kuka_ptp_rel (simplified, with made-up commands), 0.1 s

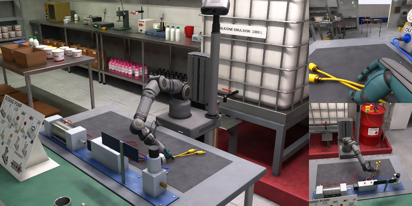R joints -9 59 17 64 45 64 -50, 479 321 893, -63 32 -71, 48 88 -4, 15, tips 13 20 104, 13 60 105, 6 36 62. Torso joints 527. Base. Camera 1543 1315 1696, -65 -68 -34, -72 70 -2

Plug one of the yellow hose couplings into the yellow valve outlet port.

PTP_REL {A1 0.15, A2 -0.01, A3 -0.10, A4 -1.21, A5 -0.17, A6 1.19, A7 0.84}
GRIP(15.6)
